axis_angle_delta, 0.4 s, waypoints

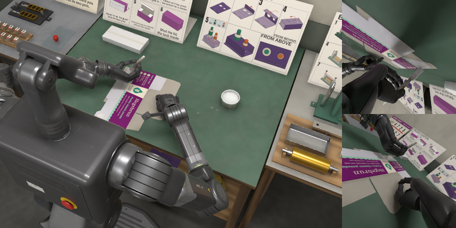R 466 -45 794, 13 17 -98, 81 54 20, 0, tips 32 78 95, 29 110 121, 5 40 64, -10 38 59, -22 37 54. L 578 131 882, 94 -34 0, 26 72 64, 8, tips 16 -34 125, 21 -58 125, 4 -57 125, -12 -52 121, -28 -54 109. Base. Camera -319 -427 1976, 54 24 -81, 42 -91 1

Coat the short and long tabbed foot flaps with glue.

right position: -0.1 0.0 -0.3; rotation: -0.63 0.78 0.01 0.7; thumb: 0.0 0.0 0.1; index: 0.0 -0.5 0.1; middle: 0.0 0.0 0.0; ring: 0.0 0.0 0.0; little: 0.0 0.0 0.0
left position: -0.1 2.6 0.8; rotation: -0.96 -0.26 -0.07 0.1; gripper: 0.0; thumb: 0.1 -1.3 -0.4; index: 0.0 0.7 -0.3; middle: 0.0 0.5 -0.2; ring: 0.1 0.1 -0.1
base: 0.0 0.0 0.0
